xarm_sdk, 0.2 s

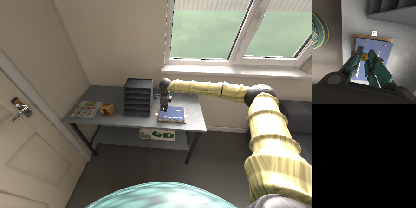R 785 -209 130, 6 -1 -100, 90 -43 6, 17. Base. Head -11 43. Camera 132 -16 810, 72 -14 -68, -19 -98 0
arm.set_servo_cartesian([784.6, -208.9, 129.7, 176.4, -0.9, 64.6])
arm.set_gripper_position(126)
base.move(0.0, 0.0, 0.0)
head.move(-11.1, 43.0)

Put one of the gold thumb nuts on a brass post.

arm.set_servo_cartesian([782.7, -199.2, 99.2, 179.8, -0.2, 62.6])
arm.set_gripper_position(7)
base.move(0.2, 0.0, 0.0)
